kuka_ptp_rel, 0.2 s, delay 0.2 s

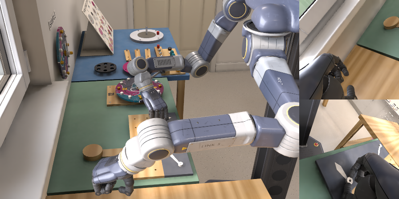R joints 7 30 -39 75 56 -102 -92, 378 0 -5, 0 1 -100, -65 76 1, 5, tips 17 32 106, 18 60 107, 6 44 74, -10 41 66, -21 39 59. L joints 87 78 -85 73 99 -61 -38, 476 514 141, 0 0 -100, -95 30 0, 12, tips 17 -28 106, 17 -66 108, 6 -43 74, -10 -40 66, -21 -39 59. Torso joints 595. Base. Camera 358 1080 760, 4 -85 -52, -100 -5 -1

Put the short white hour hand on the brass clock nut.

R: PTP_REL {A1 -0.02, A2 0.02, A3 0.00, A4 -0.05, A5 0.01, A6 0.02, A7 -0.01}
R: GRIP(0.0)
R: SET_thumb({thumb_x -0.4, thumb_y 1.5, thumb_z 0.1})
R: SET_index({index_x 0.3, index_y -1.2, index_z -0.7})
R: SET_middle({middle_x 0.0, middle_y 0.1, middle_z -2.4})
R: SET_ring({ring_x 0.0, ring_y 0.1, ring_z -2.3})
L: PTP_REL {A1 -0.03, A2 -0.01, A3 0.00, A4 -0.05, A5 0.00, A6 0.00, A7 -0.02}
L: GRIP(12.3)
